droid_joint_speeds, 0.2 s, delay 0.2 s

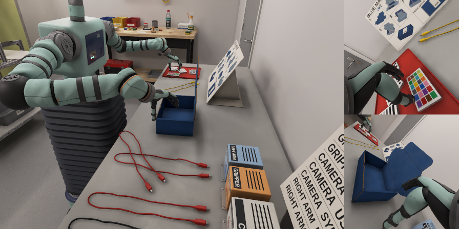R joints 22 82 -17 108 118 -49 -16, 477 -316 151, 18 19 -97, 67 69 26, 81, tips 13 -11 103, 17 89 104, 4 90 105. L joints -6 59 14 108 73 -71 32, 419 492 46, 4 1 -100, -100 -8 -4, 50, tips 13 -8 105, 18 -71 105, 3 -72 105. Torso joints 270. Base. Camera 588 -986 532, -11 86 -50, 99 13 1

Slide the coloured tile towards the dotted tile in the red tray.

[-0.01, 0.00, 0.00, 0.00, 0.01, 0.00, -0.01, 0.00, 0.000, 0.000, 0.000, 0.000, 0.000, 0.000, 0.000, 0.000, 0.000, 0.00, -0.03, -0.05, -0.02, -0.02, 0.03, -0.04, 0.39, -0.002, 0.026, 0.002, 0.000, -0.014, 0.002, 0.000, -0.007, 0.003, 0.000, 0.000, 0.000, 0.00]
